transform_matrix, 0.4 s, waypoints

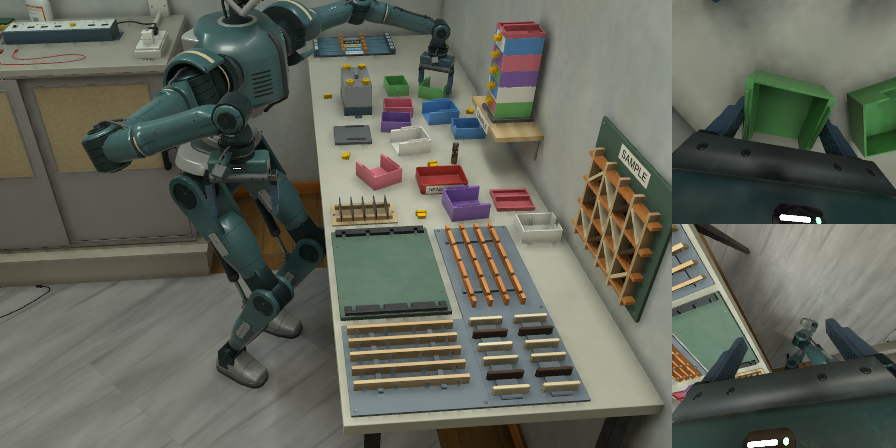R 343 -488 246, 0 0 -100, -90 -43 -1, 110. L 355 692 28, 0 1 -100, -100 1 0, 91. Base. Camera 971 -1340 960, -36 72 -59, 90 44 -1
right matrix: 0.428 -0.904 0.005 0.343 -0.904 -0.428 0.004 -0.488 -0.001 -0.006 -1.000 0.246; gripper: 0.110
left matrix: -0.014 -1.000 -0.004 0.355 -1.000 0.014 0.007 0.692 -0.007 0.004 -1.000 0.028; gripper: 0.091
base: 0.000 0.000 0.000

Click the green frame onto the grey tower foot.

left matrix: 0.181 -0.983 -0.002 0.350 -0.983 -0.181 0.004 0.667 -0.004 0.002 -1.000 0.064; gripper: 0.086
